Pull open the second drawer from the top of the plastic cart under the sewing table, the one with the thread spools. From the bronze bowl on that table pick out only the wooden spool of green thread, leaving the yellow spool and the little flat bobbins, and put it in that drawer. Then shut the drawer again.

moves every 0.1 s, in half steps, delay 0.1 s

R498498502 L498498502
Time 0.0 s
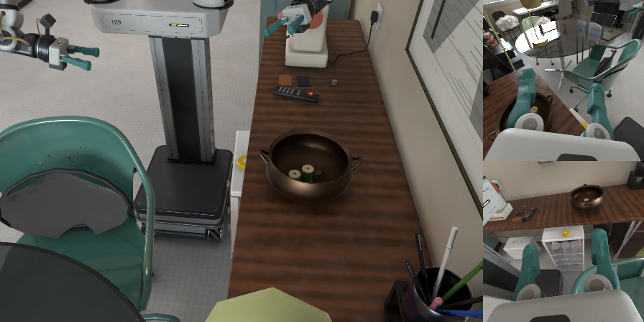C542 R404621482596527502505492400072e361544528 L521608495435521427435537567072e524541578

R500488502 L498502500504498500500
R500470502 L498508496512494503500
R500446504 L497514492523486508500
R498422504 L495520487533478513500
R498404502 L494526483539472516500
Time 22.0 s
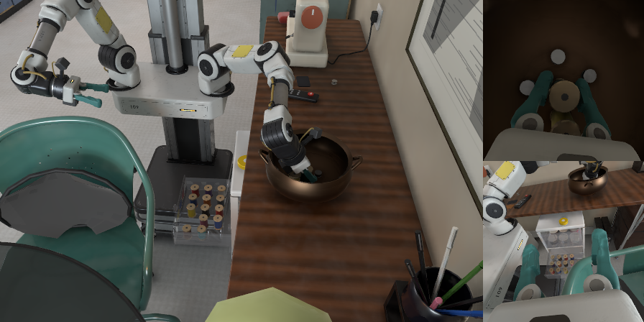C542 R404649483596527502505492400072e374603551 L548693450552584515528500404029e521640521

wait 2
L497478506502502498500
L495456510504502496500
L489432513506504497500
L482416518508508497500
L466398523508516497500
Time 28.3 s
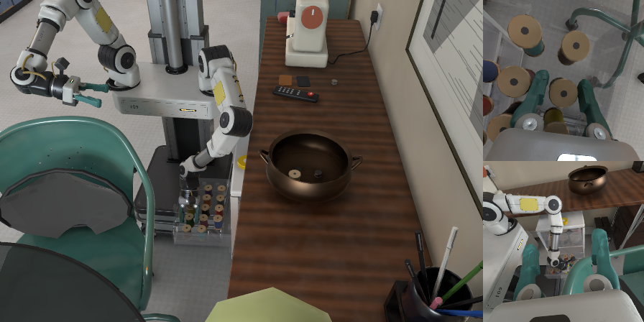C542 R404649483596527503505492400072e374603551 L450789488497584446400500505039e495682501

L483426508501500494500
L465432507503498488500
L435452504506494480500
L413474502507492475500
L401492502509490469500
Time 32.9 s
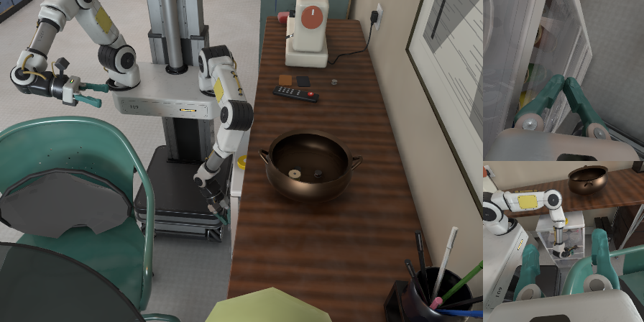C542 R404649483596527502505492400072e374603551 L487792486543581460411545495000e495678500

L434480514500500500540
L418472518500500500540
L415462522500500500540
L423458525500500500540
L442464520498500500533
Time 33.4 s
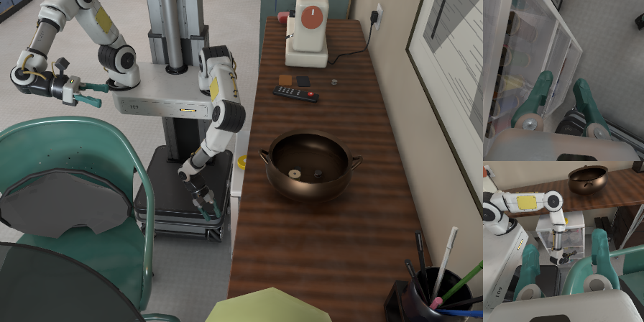C542 R404649483596527503505492400072e374603551 L469785490543581460411545495046e487677498

L460476514
L481488508500500500500
hold
hold
hold
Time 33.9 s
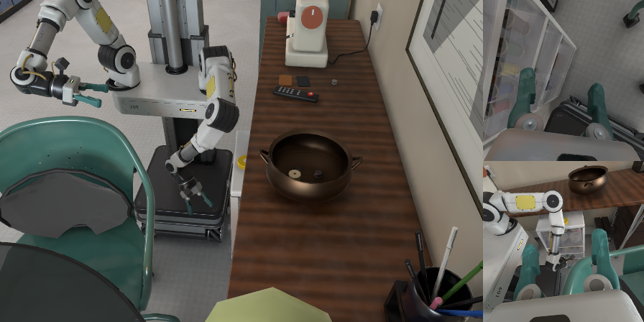C542 R404649483596527502505492400072e374603551 L462781493543581460411545495072e484676498

L500498500
hold
hold
hold
hold
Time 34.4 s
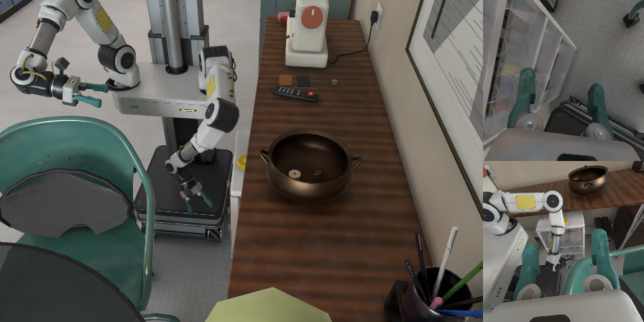C542 R404649483596527502505492400072e374603551 L462781493543581460411545495072e484676498

hold
hold
hold
hold
hold
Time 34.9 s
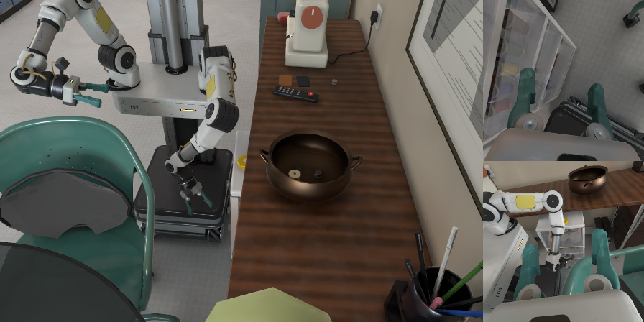C542 R404649483596527502505492400072e374603551 L462781493543581460411545495072e484676498

done
